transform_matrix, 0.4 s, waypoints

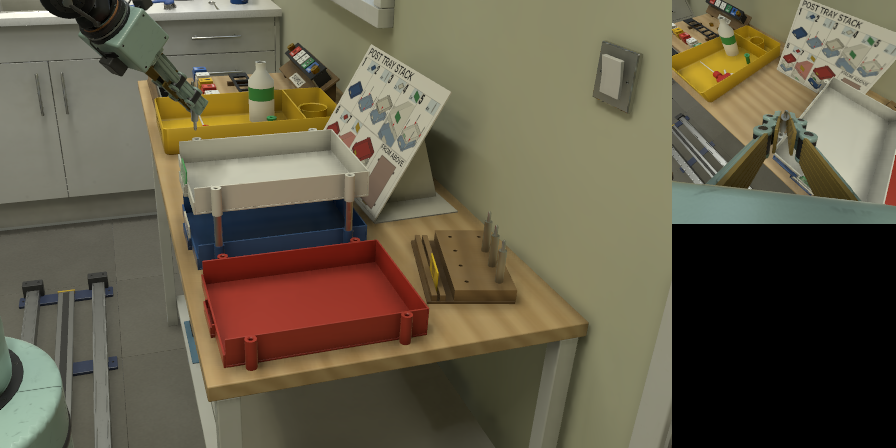R 631 -376 239, 39 -57 -72, -83 -56 0, 12. Base. Camera -780 -263 668, 86 -25 -44, -27 -96 2
matrix: 0.403 -0.829 0.388 0.631 -0.602 -0.559 -0.570 -0.376 0.690 -0.004 -0.724 0.239; gripper: 0.012
base: 0.000 0.000 0.000

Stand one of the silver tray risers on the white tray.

matrix: 0.402 -0.832 0.383 0.633 -0.603 -0.555 -0.573 -0.376 0.689 0.000 -0.725 0.229; gripper: 0.001
